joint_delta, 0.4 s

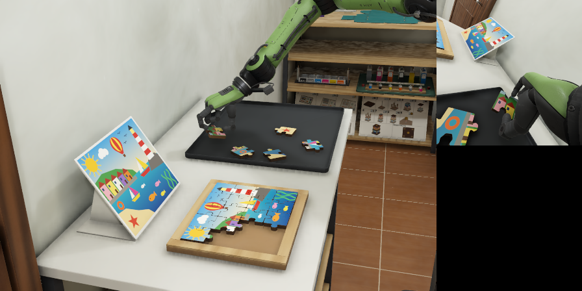R joints -40 87 92 -15 95, 445 -560 55, 22 -10 -97, 94 -24 23, 28, tips 17 18 107, 16 76 108, 7 45 63, -10 43 55. Torso joints 713. Base. Camera 1208 597 623, -51 -76 -40, -82 57 -3

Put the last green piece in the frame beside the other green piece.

R628335631163453485t500509498i501491497m500500500r500500500 B500500500
